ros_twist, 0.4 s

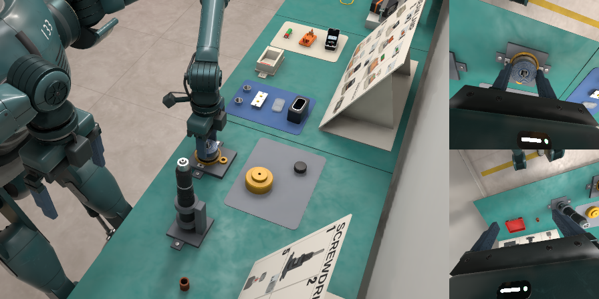R 323 -142 1088, 0 0 -100, 0 100 0, 110. L 357 229 851, 0 0 -100, -8 100 0, 49. Base. Camera 758 -466 1692, -31 61 -73, 89 46 1

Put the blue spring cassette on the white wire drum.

right_twist: {linear: {x: 0.000, y: 0.000, z: 0.000}, angular: {x: 0.00, y: 0.00, z: 0.00}}
right_gripper: {position: 0.110}
left_twist: {linear: {x: 0.001, y: 0.000, z: -0.020}, angular: {x: 0.00, y: 0.00, z: 0.00}}
left_gripper: {position: 0.040}
cmd_vel: {linear: {x: 0.000, y: 0.000}, angular: {z: 0.000}}
